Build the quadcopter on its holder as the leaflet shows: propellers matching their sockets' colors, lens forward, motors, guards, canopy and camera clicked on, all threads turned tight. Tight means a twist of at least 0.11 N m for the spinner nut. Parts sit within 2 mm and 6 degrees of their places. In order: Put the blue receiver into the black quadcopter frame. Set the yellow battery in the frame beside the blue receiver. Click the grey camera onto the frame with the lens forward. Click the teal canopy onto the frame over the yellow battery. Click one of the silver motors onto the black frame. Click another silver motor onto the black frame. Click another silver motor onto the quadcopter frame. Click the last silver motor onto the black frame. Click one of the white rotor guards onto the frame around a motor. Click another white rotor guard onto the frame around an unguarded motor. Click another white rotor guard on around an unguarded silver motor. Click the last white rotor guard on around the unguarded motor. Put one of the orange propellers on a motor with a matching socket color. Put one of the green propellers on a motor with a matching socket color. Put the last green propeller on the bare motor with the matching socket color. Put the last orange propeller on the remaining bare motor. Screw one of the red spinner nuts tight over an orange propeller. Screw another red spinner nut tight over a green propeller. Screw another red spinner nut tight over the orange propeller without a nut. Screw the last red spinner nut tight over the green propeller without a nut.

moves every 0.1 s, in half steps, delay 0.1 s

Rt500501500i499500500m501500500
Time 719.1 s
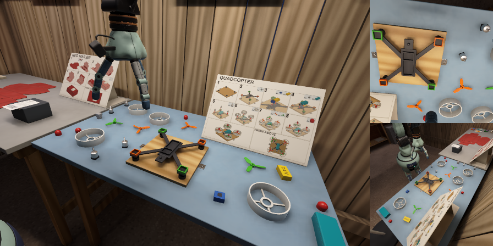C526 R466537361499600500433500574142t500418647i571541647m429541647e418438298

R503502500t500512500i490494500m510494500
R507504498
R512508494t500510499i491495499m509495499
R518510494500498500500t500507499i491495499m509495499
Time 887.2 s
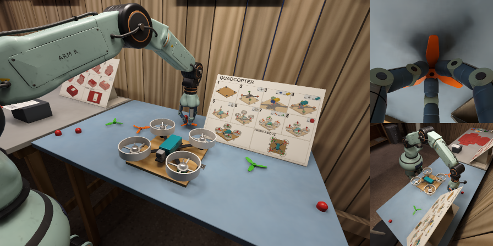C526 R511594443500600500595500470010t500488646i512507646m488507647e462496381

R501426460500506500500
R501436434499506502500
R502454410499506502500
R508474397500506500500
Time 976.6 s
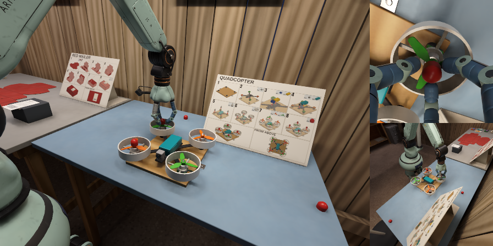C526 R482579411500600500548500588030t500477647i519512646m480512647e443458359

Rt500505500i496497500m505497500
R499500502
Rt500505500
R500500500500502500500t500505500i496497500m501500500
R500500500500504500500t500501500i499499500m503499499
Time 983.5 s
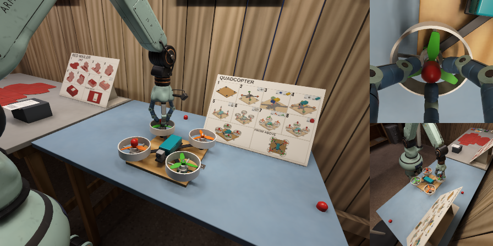C526 R482579412500600500425500433029t500478647i519511646m481511647e443458360

Rt500505500i496498500m505497500
R500500500500502500500t500501500i496497500m501500500
R500500500500504500500i496497500
R500500500500506500500t500504498i497498498m506497497
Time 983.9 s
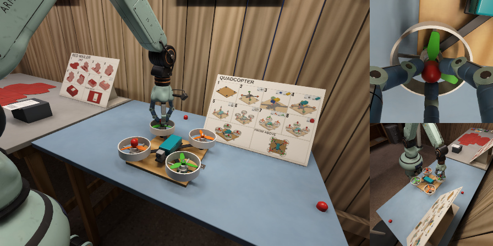C526 R482579412500600500425500434022t500481647i516509647m483510648e443458360

R500500500500512500500t500508497i493496496m510493495
R500500500500526500500t500509496i492496495m511493494
R500500500500560500500m510493495
R500502500502592501500
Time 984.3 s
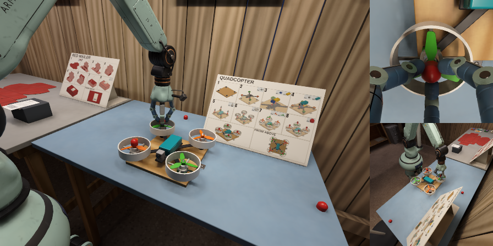C526 R482579412500600500414500448019t500483647i515508646m485509647e443458360

R500502500502606501500i491496496
R500500500500608500500t500509496i489495495m511492494
R500502500500608500500i488495494m512491493
R498502499500610500500t500510496
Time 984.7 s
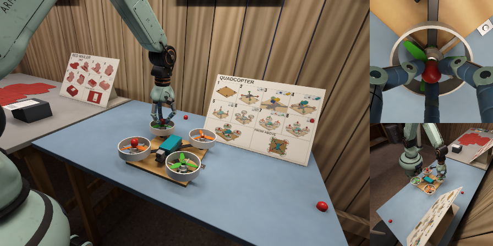C526 R482579412500600500403500525019t500483646i515508646m485509647e443458360

R498500499500608500500m512490493
R500500500500608500500
R500500500502608501500
R500502500502610501500
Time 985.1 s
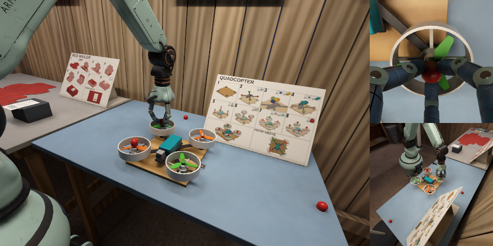C526 R482579412500600500452501588019t500483646i515509646m485509647e443458360

R500502500502610501500
R500500500500608500500
R500500500500608500500
R500502500502608501500
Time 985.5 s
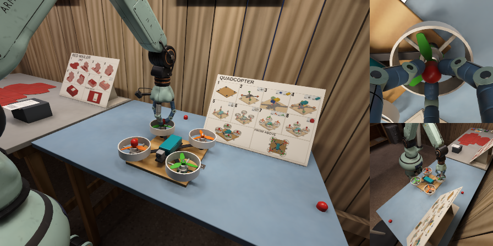C526 R482579412500600500532500595019t500483646i515509646m485509647e443458360

R500500500502610501500
R500500500500610500500
R500502500500610500500
R500500500501608498500
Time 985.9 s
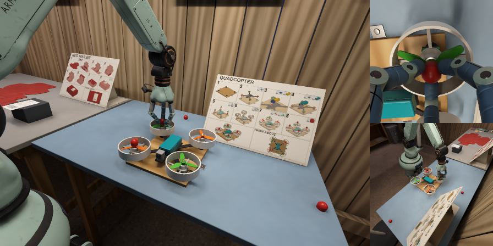C526 R482579412500600499591500541019t500483646i515509646m485509647e443458360

R500500500503610500500
R500502500502610501500
R500500500500608500500
R500500500500608500500
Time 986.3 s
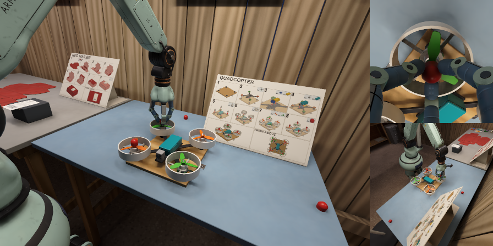C526 R482579412500600500592500460019t500483646i515508646m485509647e443458360

R500502500500608500500
R500500500500608500500i487495494
R500500500501608498500
R500502500501608498500
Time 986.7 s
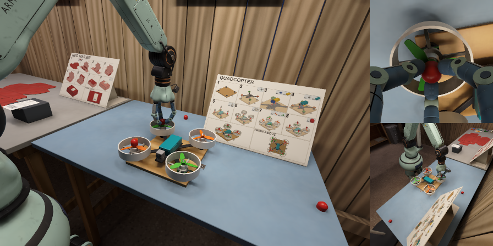C526 R482579412500600500533500406019t500483646i515509646m485509647e443458360

R500500500502610501500
R500500500502602501500
R500502500500562500500
hold
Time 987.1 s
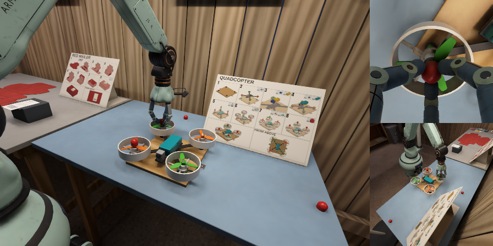C526 R482579412500600500459500409019t500483646i515509646m485509647e443458360

hold
R500500500500500500500
Rt500507497i490496496m509493496
Rt500503499i497499499m503498499
R498500499500498500500t500499500i501501500m499500500
R500500497500492500500t500497500i503502500m497501500
R501500498500482500500t500496500i504502500m496502500
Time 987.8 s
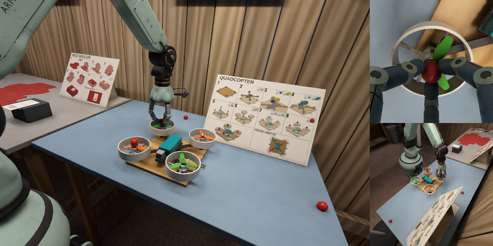C526 R482579412500600500456500410021t500482647i516509646m484509647e443458360

R500500500498448499500i503502500
R500500500498412499500t500498500i501501500
R500500500500396500500
R500500500500394500500t500499500i501500500
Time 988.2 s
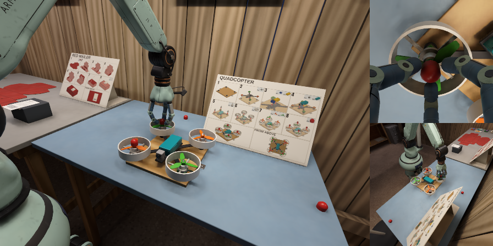C526 R482579411500600500493500400029t500478647i519511646m480511647e443458360

R500500500500392500500
R500500500500392500500
R500500500498394499500
R500500500498394499500
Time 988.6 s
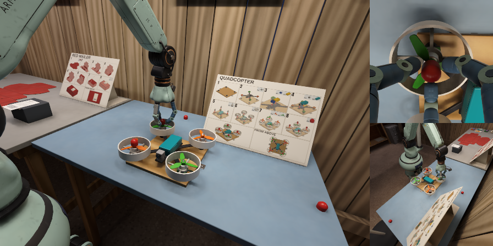C526 R482579411500600500568500426030t500477647i520511646m480511647e443458359

R500500500500394500500
R500500500500394500500
R500500500498394499500
R500500500498394499500
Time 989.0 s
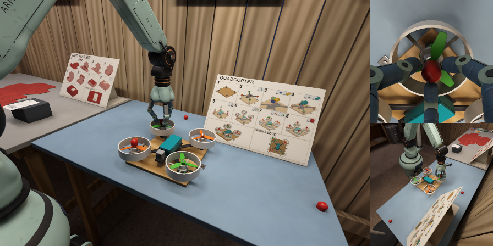C526 R482579411500600500600500498030t500477647i520511646m480511647e443458359

R500500500499396502500
R500500500499394502500
R500500500498394499500
R500500500498394499500
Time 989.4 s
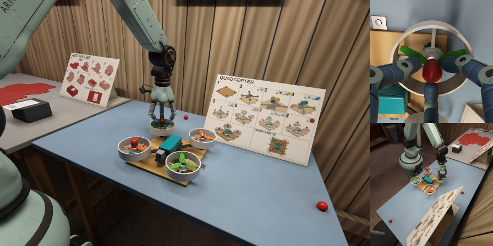C526 R482579411500600500571500571030t500477647i520511646m480511647e443458359

R500500500500394500500
R500500500500392500500
R500500500498394499500
R500500500498394499500
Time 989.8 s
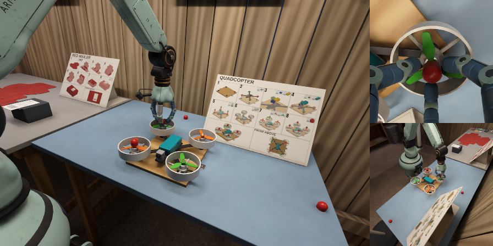C526 R482579411500600500498500600030t500477647i520511646m480511647e443458359

R500500500500394500500
R500500500500392500500
R500500500498392499500
R500500500498392499500
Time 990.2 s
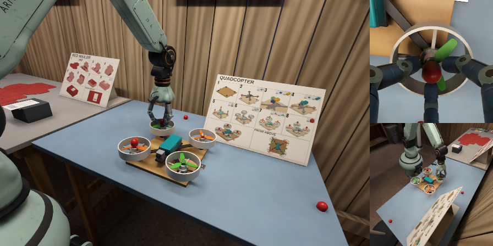C526 R482579411500600500426500568030t500477647i520511646m480511647e443458359

R500500500498394499500
R500500500498394499500
R500500500500394500500
R500500500500400500500
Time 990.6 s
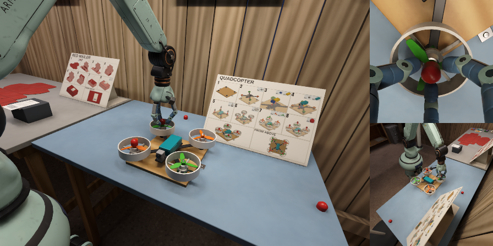C526 R482579411500600500400500492030t500477647i520511646m480511647e443458359

R500500500500424500500
R500500500500448500500
R500500500500472500500
R500500500500488500500
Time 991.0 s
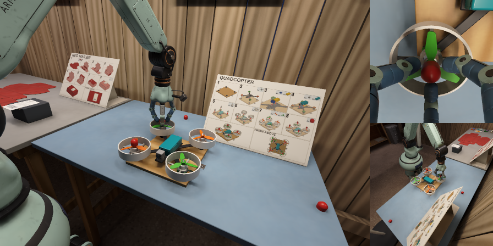C526 R482579411500600500422500438030t500477647i520511646m480511647e443458359

R500500500500496500500
hold
hold
Rt500506499i496498500m506497499
R500498500
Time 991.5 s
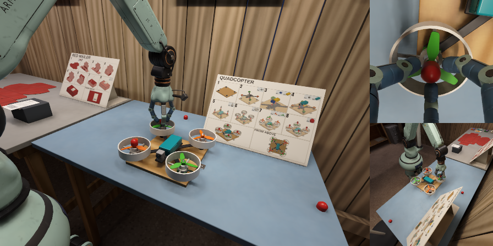C526 R482579411500600500425500434030t500477647i520511646m480511647e443458359

Rt500505500i496498500
R500498500500502500500t500499500i496498500m501500500
R500500500500504500500i496498500
R500500500500506500500t500502499i499500499m502499499
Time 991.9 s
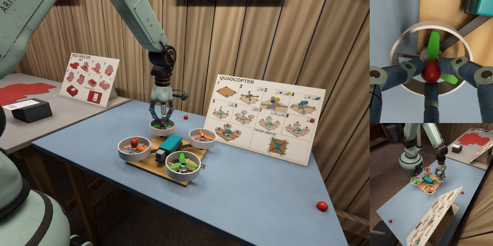C526 R482579411500600500425500434022t500481647i516509647m484510647e443458359

R502500501500514500500t500507498i495497497m507496497
R502500501500526500500t500509497i491495495m510494495
R500502500500560500500
R501502498500592500500m509493495
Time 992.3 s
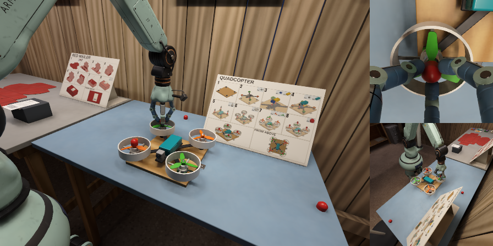C526 R482579412500600500418500443020t500483646i516508646m485510647e443458359

R501502498500606500500t500507497i490495495m510493495
R500502500500608500500t500508496i489495494m511492494
R498502499500608500500t500509496i488494494m512492493
R500502500502608501500
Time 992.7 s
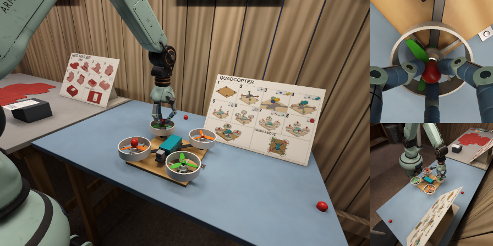C526 R483579411500600500401500515019t500483646i515508646m485510646e443458360

R500500500502608501500m513492493
R500500500500610500500i488495494
R500502500500608500500
R500500500502608501500
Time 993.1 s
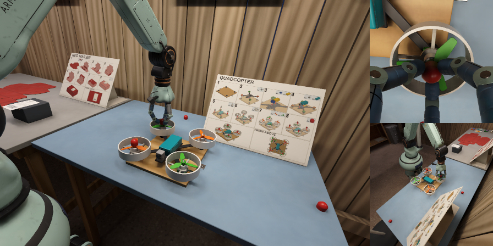C526 R482579411500600500444500583019t500483646i515508646m485510646e443458360

R500500500502608501500
R500502500500608500500
R500500500500608500500
R500500500502608501500
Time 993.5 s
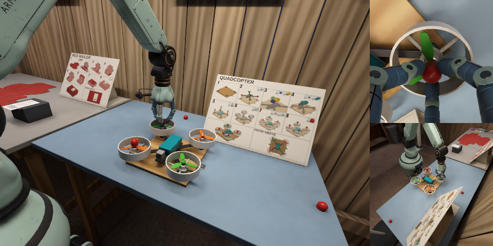C526 R482579411500600500523500597019t500483646i515508646m485510646e443458360

R500502500502610501500
R500500500500608500500i487496494
R500500500500608500500
R500502500501608498500
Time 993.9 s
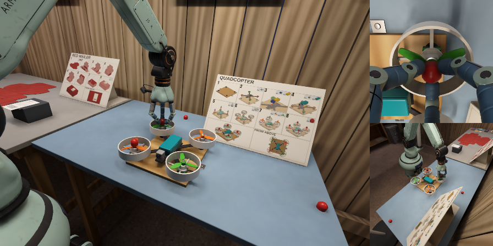C526 R482579412500600500587500549019t500483646i515508646m485510646e443458360

R501500498501610498500
R501500498502608501500
R500502500502608501500
R500500500500608500500
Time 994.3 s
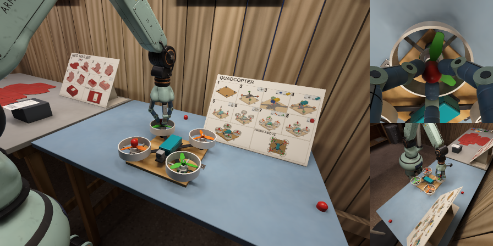C526 R482579412500600500595500469019t500483646i515509646m485510646e443458360

R500500500500608500500
R501502498500608500500
R501500498500608500500
R500500500500610500500
